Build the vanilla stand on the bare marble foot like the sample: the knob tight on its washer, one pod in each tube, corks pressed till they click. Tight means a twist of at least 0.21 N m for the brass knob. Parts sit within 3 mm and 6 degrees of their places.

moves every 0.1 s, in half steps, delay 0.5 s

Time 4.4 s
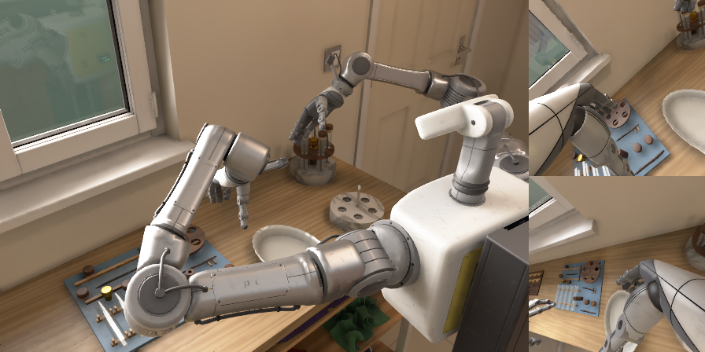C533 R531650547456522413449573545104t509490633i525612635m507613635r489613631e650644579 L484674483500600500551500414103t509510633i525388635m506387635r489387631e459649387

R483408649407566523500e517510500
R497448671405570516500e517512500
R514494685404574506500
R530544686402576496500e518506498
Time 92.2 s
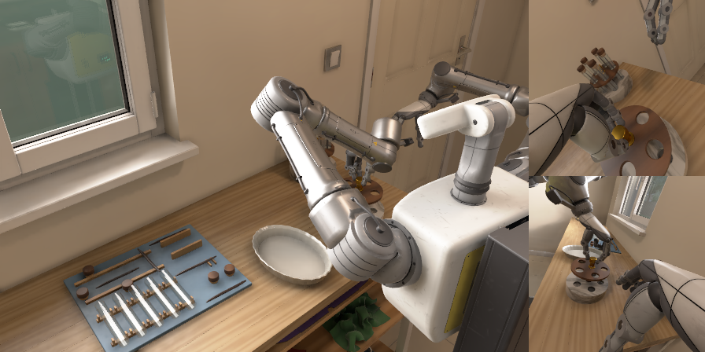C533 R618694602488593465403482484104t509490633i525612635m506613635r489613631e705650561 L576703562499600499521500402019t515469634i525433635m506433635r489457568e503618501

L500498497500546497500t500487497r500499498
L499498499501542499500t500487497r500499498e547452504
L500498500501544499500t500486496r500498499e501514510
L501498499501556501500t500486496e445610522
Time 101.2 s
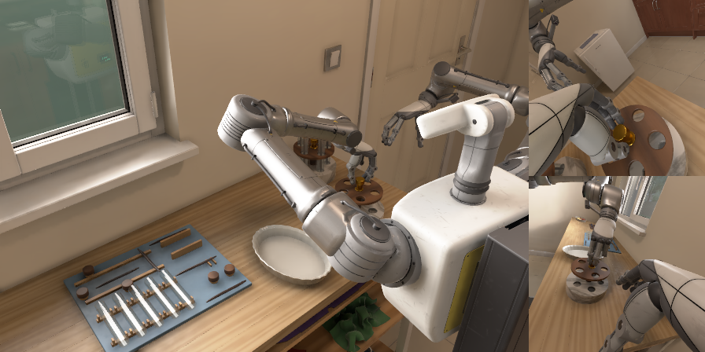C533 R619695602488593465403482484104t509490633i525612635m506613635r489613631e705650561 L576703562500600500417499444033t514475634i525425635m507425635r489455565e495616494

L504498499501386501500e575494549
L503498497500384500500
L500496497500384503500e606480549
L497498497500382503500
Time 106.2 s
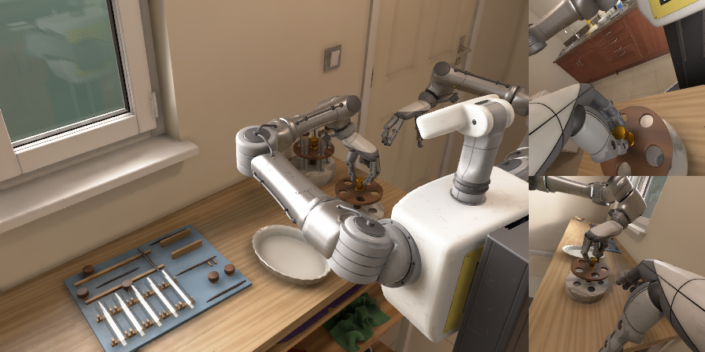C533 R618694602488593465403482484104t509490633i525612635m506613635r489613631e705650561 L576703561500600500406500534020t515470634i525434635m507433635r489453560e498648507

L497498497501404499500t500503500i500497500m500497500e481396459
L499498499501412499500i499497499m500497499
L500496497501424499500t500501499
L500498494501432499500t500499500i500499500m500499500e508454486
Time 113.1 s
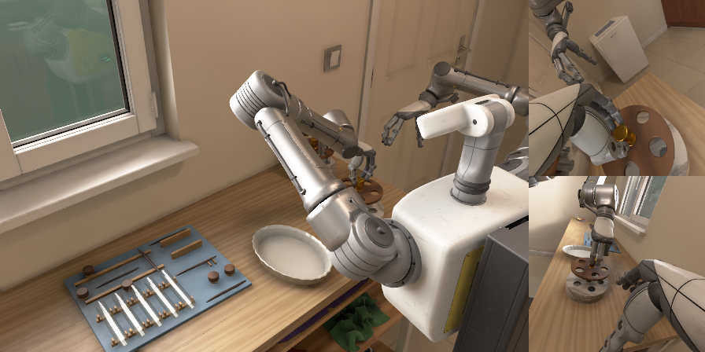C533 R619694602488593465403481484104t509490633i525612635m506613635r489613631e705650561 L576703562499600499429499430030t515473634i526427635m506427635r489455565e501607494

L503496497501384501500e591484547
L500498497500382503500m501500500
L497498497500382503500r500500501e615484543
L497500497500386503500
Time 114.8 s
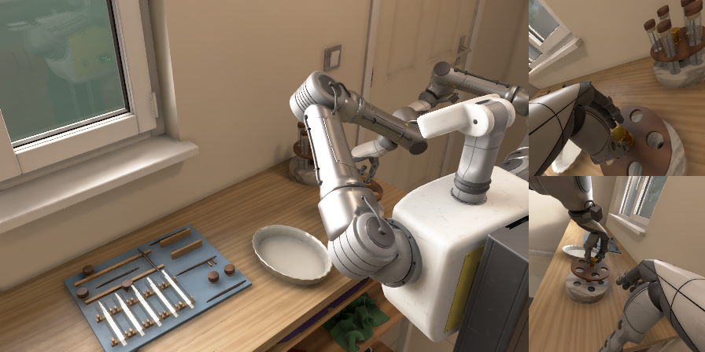C533 R619694602488593465403482484104t509490633i525612635m506613635r489613631e705650561 L575703562500600500598500482029t515472634i526426635m507427635r489457572e534616512

L501498496i500501501m500502500
L501498496500502500500t500501500i500503501m500505500
Lt500501500i500504500
L499498496500504500500i500506500m500505500
L499498496500516500500i500506500m500505500
L500500497500532500500i500505500m500505500
L500500497500562500500m499500500
L501498499501588499500t500495499m499502499r500500499e438492481
L501498499501604499500t501490498i499505498m500504498r500500497
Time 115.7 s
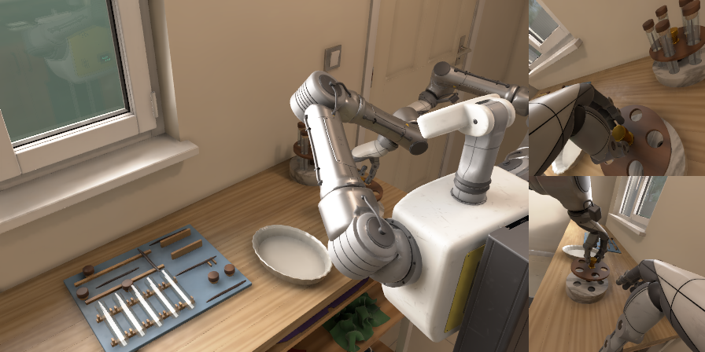C533 R618695602488593465403482484104t509490633i525612635m506613635r489613631e705650561 L575703562500600500598500481026t515473634i526429635m507431635r489457572e534616512

L501498496501608499500t501485496i499507497m500507497
L501498496500610497500t501487497r500500497e398516464
L501498496500610497500t501487497i499508498m500508497r500500497
L501498496500610497500t501488497r500500497e406522458
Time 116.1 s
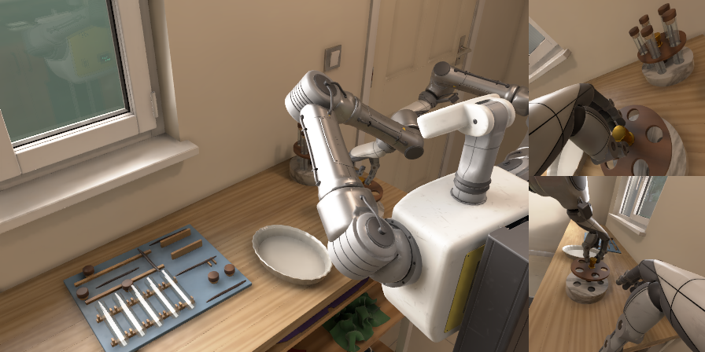C533 R618695602488593465403482484104t509490633i525612635m506613635r489613631e705650561 L575704562500600500583500444023t515472634i526433636m506433636r489457571e526614509

L501498496500610497500t501488497r500500497
L501498496500610497500t501488497r500499497e446500464
L500500494500606497500t501488497r500499497
L500498494500582497500t501488497r500499497
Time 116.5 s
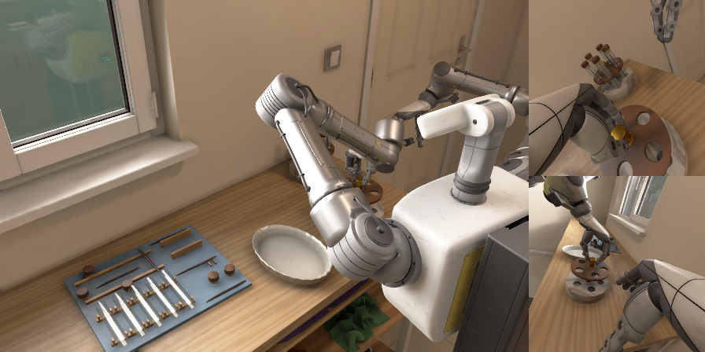C533 R618695602488593465403482484104t509490633i525612635m506613635r489613631e705650561 L576704562499600499520500402019t515470634i526434635m507434635r489456567e506616502

L501498496500556497500t500488497r500499497
L500498497500540497500t501488497e558440501
L499498499500536500500t501487497r500499499e527482507
L500498497500536500500t501487497r500499499
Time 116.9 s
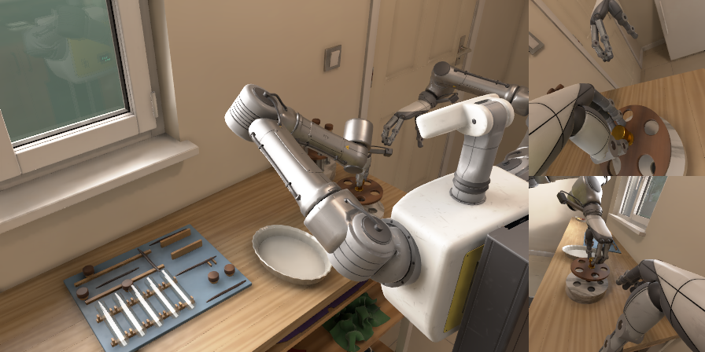C533 R618695602488593465403482484104t509490633i525612635m506613635r489613631e705650561 L576704562499600500454499411019t515469634i526434636m507433635r489456564e496615495

L500498497500546500500t501487497e434612519
L500500497500566500500t501486497i498506498e425666527
L499498496500582500500t501486496
L499498496499590499500t501486496
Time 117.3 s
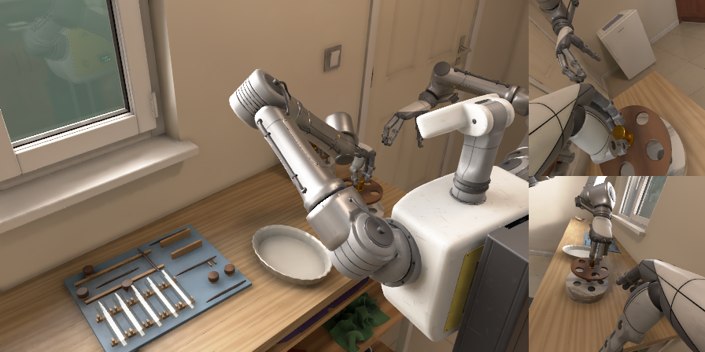C533 R619694602488593465403482484104t509490633i525612635m506613635r489613631e705650561 L576704562500600500421500439019t515470634i526435635m507434635r489455561e503606494

L500498497497590500500t501487497
L500498497499574499500t501487497
L499498496500554500500t501487497
L499498496500530500500t501486497
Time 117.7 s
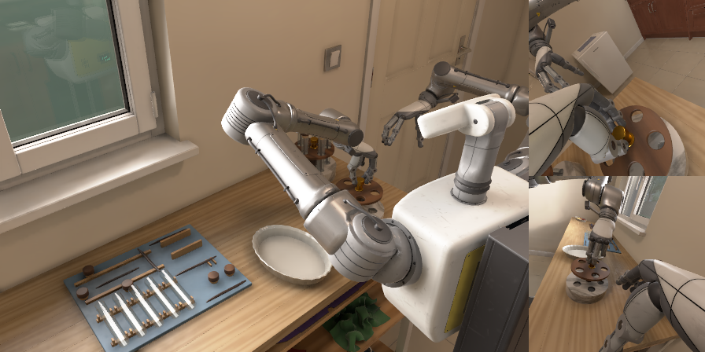C533 R618694602488593465403482484104t509490633i525612635m506613635r489613631e705650561 L576704562499600501404500470019t515470634i526435636m507434635r489454560e491631498

Lt501487497
L500498497499502501500t501487497
Lt501487496
Lt501486496
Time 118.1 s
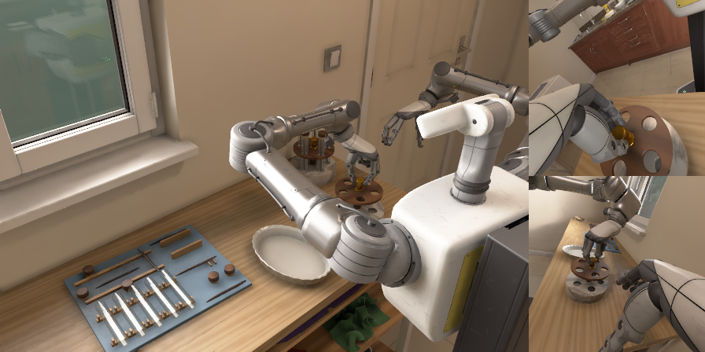C533 R619695602488593465403482484104t509490633i525612635m506613635r489613631e705650561 L576704561501600500403501526019t515470634i526435636m507434635r489454560e497646505

Lt501489497i499505498m500506497
L499498499500494500500t500496499i500502499m500502499e501492499
L499498499500486500500t500501500i500499500m500499500e494490494
L499498499501460501500
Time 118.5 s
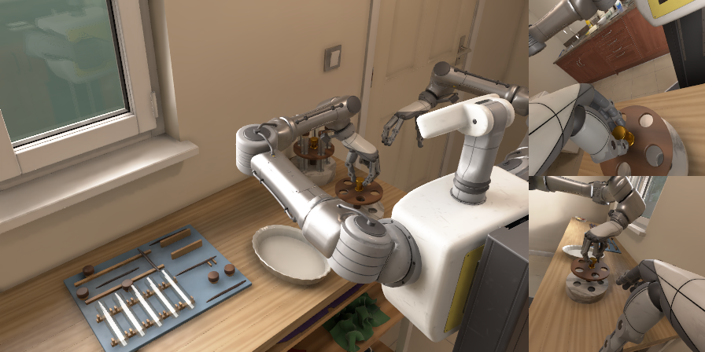C533 R618694602488593465403482484104t509490633i525612635m506613635r489613631e705650561 L576704561500600500406500535019t515470634i526435635m507434635r489454560e498647507

L499498499501432501500t500501500i499499500
L497498497500414500500t500501500m500499500e460436458
L497498497501408499500t500503500i500498500m500497500
L500498497503412500500t499504500i500496500m500496500e508382466
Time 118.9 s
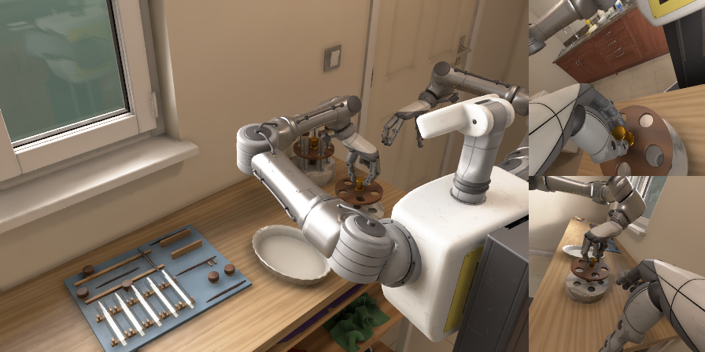C533 R618695602488593465403482484104t509490633i525612635m506613635r489613631e705650561 L576704561500600500405500532020t515470634i526434635m507433635r489454560e498645506

L500496497501426499500t500502500e537372474
L500496497501438499500t500499500r500500501e539400483
L500498494501442499500t500498500i500498500m500498500r500502505e503478491
L500502492501442499500t500498500r500501506e463556500
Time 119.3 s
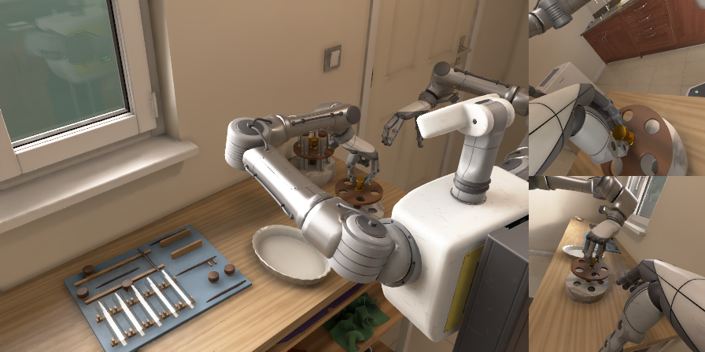C533 R618695602488593465403482484104t509490633i525612635m506613635r489613631e705650561 L576704562499600499401499485024t515472634i525432636m507432636r489454560e491632499

L496502496501420499500r500501506e458594512
L496498499501394499500r500501506
L500496500503380500500r500501505
L504496499501376501500e574502553
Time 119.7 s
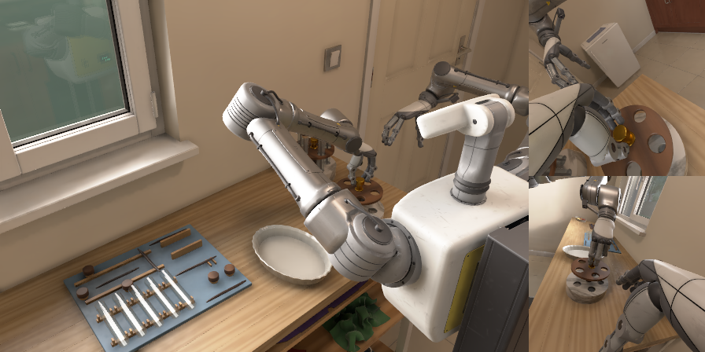C533 R619694602488593465403481484104t509490633i525612635m506613635r489613631e705650561 L576703562499600499421499438030t515474634i526428636m507428636r489454561e496614494

L503498500500376503500
L499498499500376503500e611482556
L496500496500378503500e615480549
L497498494499378504500e619480542
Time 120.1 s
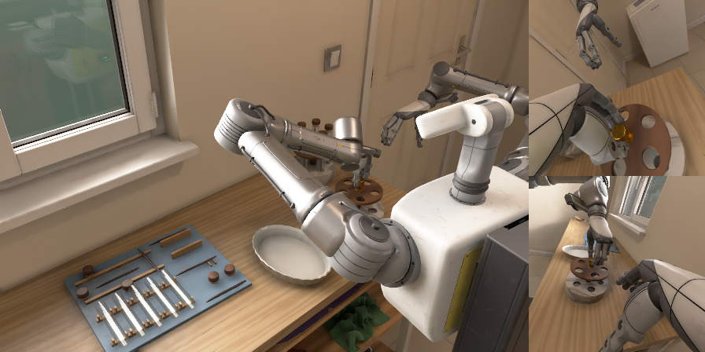C533 R618694602489593465403482484104t509490633i525612635m506613635r489613631e705650561 L575704562501600499472499404030t515473634i526427636m507427636r489456569e493628498

L500498494499384504500t500499500
L500498494497394503500e601484523
L500498494497416503500e586476512
L500496494499440501500e566476504
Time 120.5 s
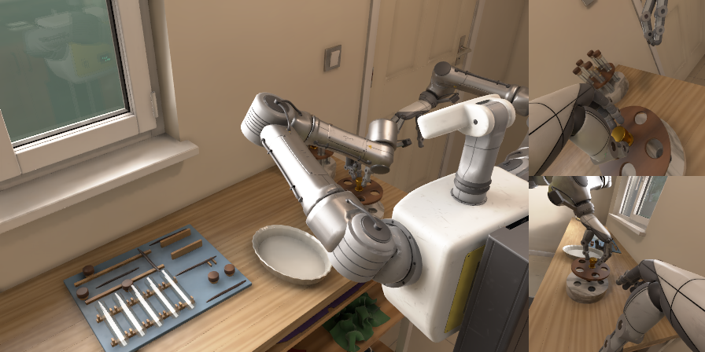C533 R619695602488593465403482484104t509490633i525612635m506613635r489613631e705650561 L575704562502600500555499417030t515473634i526427636m507427636r489456571e512624509

L500498494499468501500
hold
L499498496
hold
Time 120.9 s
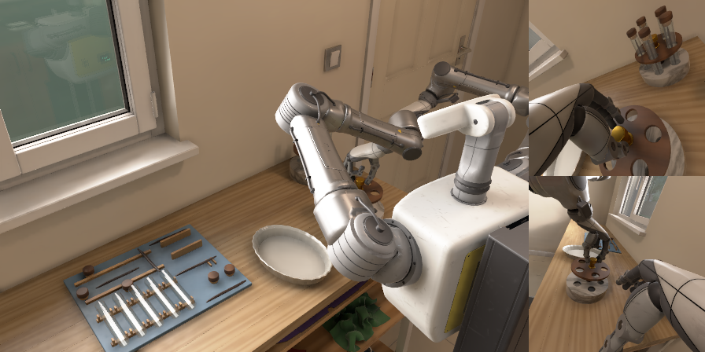C533 R619695602488593465403482484104t509490633i525612635m506613635r489613631e705650561 L575704562501600501598499480030t515473634i526427636m507427636r489456571e531620513

Lt500499500i500502500m500502500
Lt501496500i500506500m500506500
hold
L500498494500502500500t500501500i500506500m500506500
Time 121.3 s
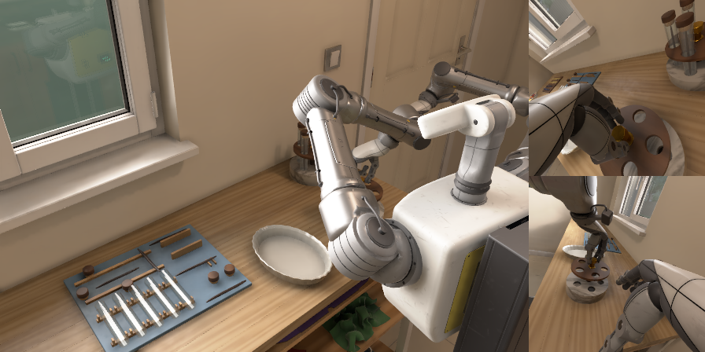C533 R618694602488593465403482484104t509490633i525612635m506613635r489613631e705650561 L575704562500600500600500500029t515472634i526427636m507427636r489456571e535619513

L499498496500504500500t500501500i500506500m500501500
L500498497500516500500t500498499i500502499m500502499
L500500497500532500500t501492498i499504498m500504498r500500499
L500500497500562500500t501488498i499505498m499506498r500500497
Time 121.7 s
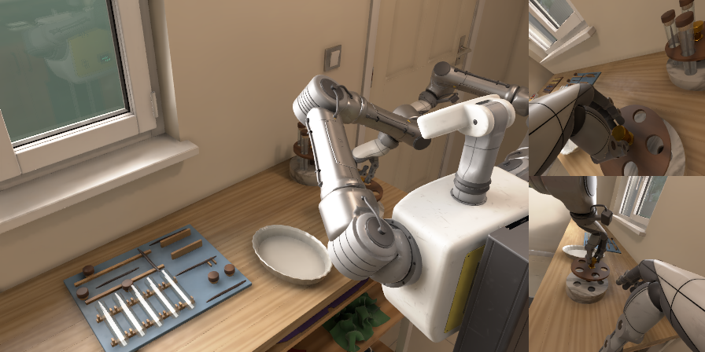C533 R619694602488593465403482484104t509490633i525612635m506613635r489613631e705650561 L575704562500600500600500500023t515471634i526431636m507431636r489456571e536619513

L500498497501590499500t501490498
L500498497501608499500t501490498i499506498m500505498r500500497e422490477
L500498497501614499500t501489497m500506497r500500497
L500498497501616499500t501487497i499507498m500507497r500500497
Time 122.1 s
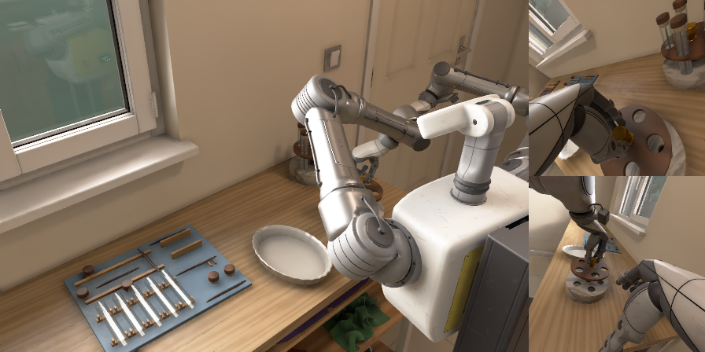C533 R618695602488593465403482484104t509490633i525612635m506613635r489613631e705650561 L575704562500600500599500483021t515470634i526433635m507433635r489456570e534618513

L500498497500616497500t501486497r500500497e392518458
L501498496500616497500t500487497r500499497
L501498496500614497500t500487496r500499497e411520454
L501500496500616497500t500487496r500499497
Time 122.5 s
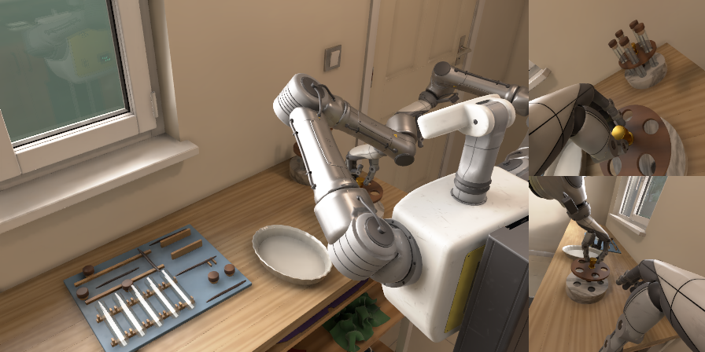C533 R618694602488593465403482484104t509490633i525612635m506613635r489613631e705650561 L575704562499600500568500427020t515470634i526434635m507433635r489456567e519616508

L501500496500614497500t500487497r500499498e463486466
L501498496500590497500t500487497
L501498496500562497500t500487497r500499499
L500500497500544497500t500487496e545440497
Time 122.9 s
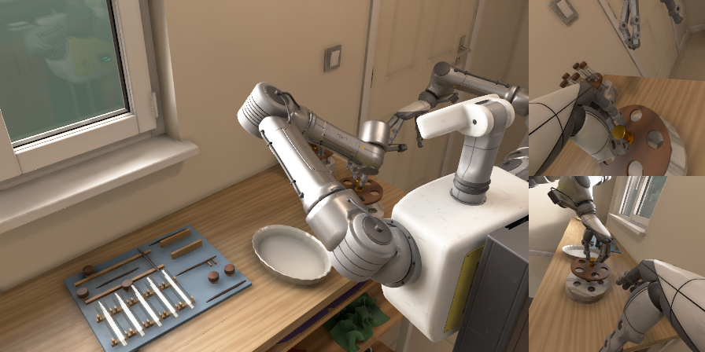C533 R618695602488593465403482484104t509490633i525612635m506613635r489613631e705650561 L576704562499600499483499401019t515469634i526434636m506433635r489455562e499619499

L499498499500540497500t500487496e554442502
L499498499500538500500t500487496e526484508
L501498499501544501500t500487496e463568514
L501500496501562501500t500486497e421652523
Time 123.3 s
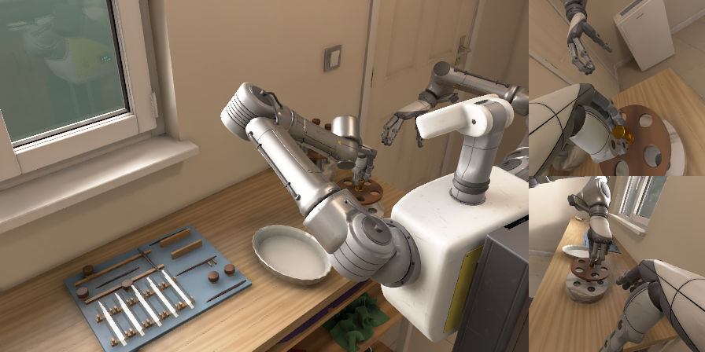C533 R618695602488593465403482484104t509490633i525612635m506613635r489613631e705650561 L576704562499600500434499425019t515469634i526434635m506433635r489454561e496613494

L497498497499576499500t500485496m500505498e432680532
L497498497499586499500t500485496i499505498
L500498497499592499500t499486497i498506498
L501498496500586500500t499487497
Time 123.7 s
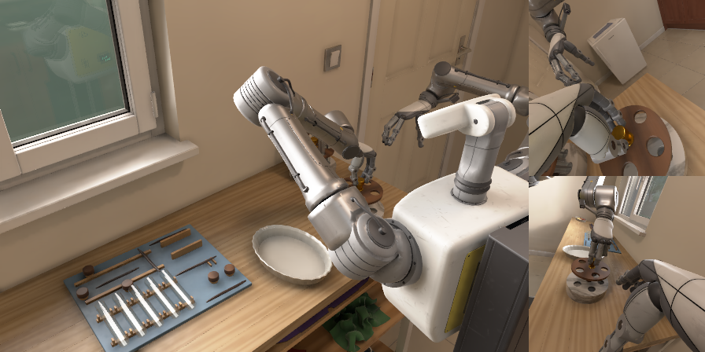C533 R619694601488593465403481484104t509490633i525612635m506613635r489613631e705650561 L576704562499600500415499447019t515471634i526436635m506434635r489454560e499611495

L500498497497566500500t499487497e547544538
L500498497499540501500t499486496
L500498497499518501500t499486496
Lt499486496
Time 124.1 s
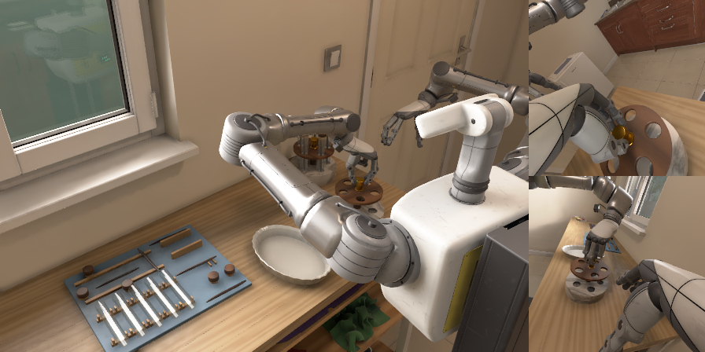C533 R619695602488593465403482484104t509490633i525612635m506613635r489613631e705650561 L576704561500600501401500510019t515470634i526435635m506434635r489454560e492640502

Lt499486496
Lt499486496
L499498499500498500500t499493498i500503499m500503499
L499498499500492500500t500500501i500500501m500500501
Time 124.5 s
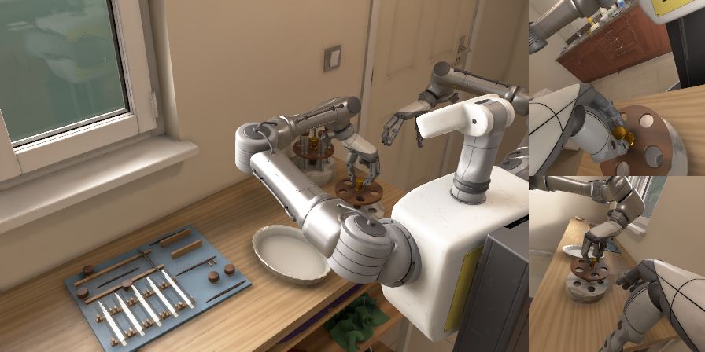C533 R618694602488593465403482484104t509490633i525612635m506613635r489613631e705650561 L576704561500600500406500534019t515470634i525435635m506434635r489454560e498646506

L499498499500474500500t500501500i500499500m500499500
L499498499499446501500e469474475
L497498500500422500500t500500499i500499499m500499499
L496498499501408501500t500501500i500499500m500498500e469418458
L497498497501408501500t500503500i499496500m500496500
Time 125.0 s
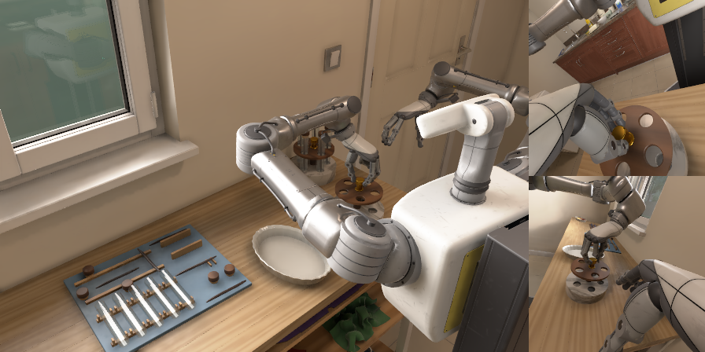C533 R619694602488593465403482484104t509490633i525612635m506613635r489613631e705650561 L576704561500600500405500531022t515472635i526434636m506433636r489454560e498646506

L500496497501420499500e521378470
L500496497501432499500t500501500
L499498496501440499500t500498500i500497500m500497500r500502504e527432487
L499500493500436500500i501498500r500501506e477528497
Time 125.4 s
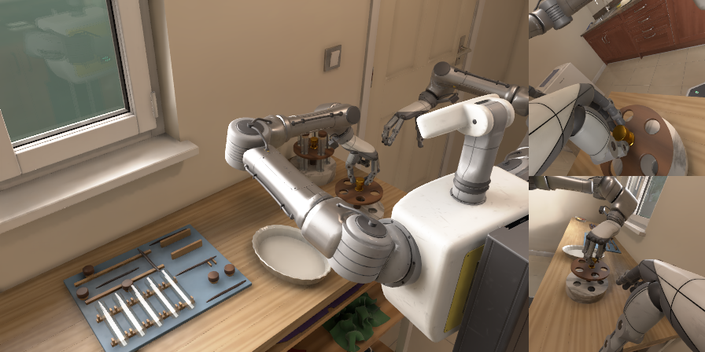C533 R618695602488593465403482484104t509490633i525612635m506613635r489613631e705650561 L576704562499600499401499485024t515472634i526432635m506432635r489454560e491635500

L497502494500420500500r500501507
L494498500503404500500r500501506
L499496501504396501500r500501505
L503496500503390500500
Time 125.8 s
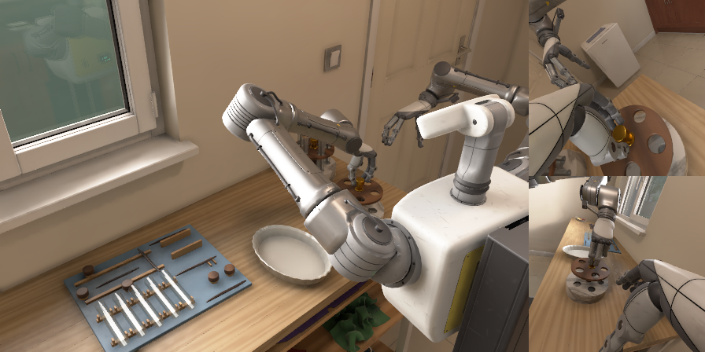C533 R619694602488593465403481484104t509490633i525612635m506613635r489613631e705650561 L576704562499600499421499438029t515474634i525428635m506428635r489454561e496614495

L503498500501388501500e574498550
L499498499500390503500
L497498497501396504500
L499496496501408504500e587490538
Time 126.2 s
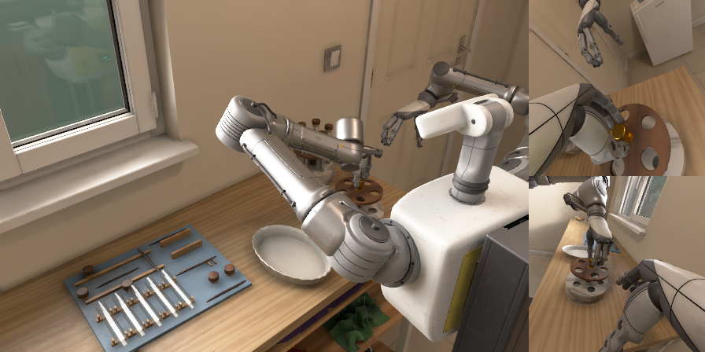C533 R618694602489593465403482484104t509490633i525612635m506613635r489613631e705650561 L575704562500600499473499404029t515473634i526427636m506426635r489456569e493625497

L499496496500430503500
L499496496499454504500
L497498497497478503500
hold
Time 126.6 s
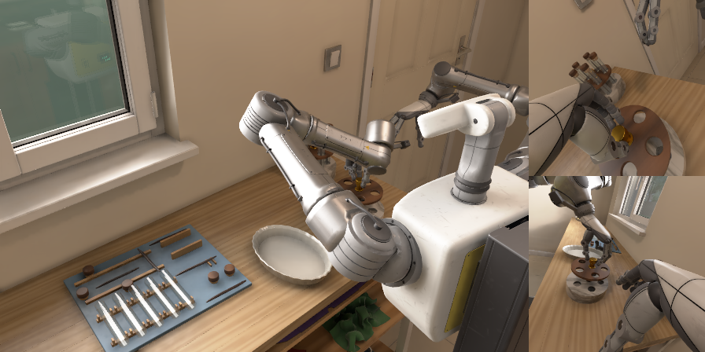C533 R619695602488593465403482484104t509490633i525612635m506613635r489613631e705650561 L576704562502600500547499412029t515473634i526427636m506426635r489456571e508625507

hold
L499498496501500501500
hold
hold
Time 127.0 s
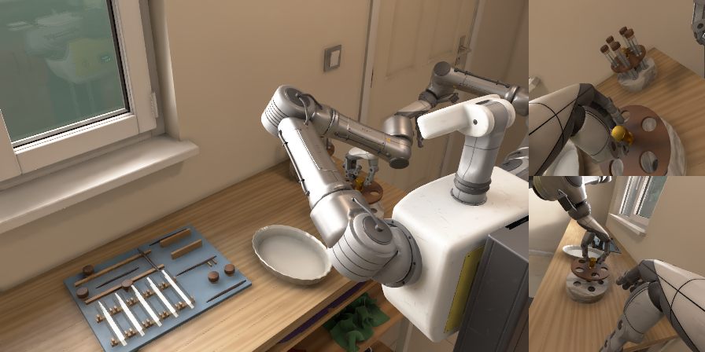C533 R619694602488593465403482484104t509490633i525612635m506613635r489613631e705650561 L575704562500600500575500434029t515473634i526427636m506426635r489456571e517624510

L500498497t500498500i500503500m500502500
L501498496t501495500i500505500m500505500
L501498496500502500500i500505500
L500498497500504500500t500501500i500506500m500505500
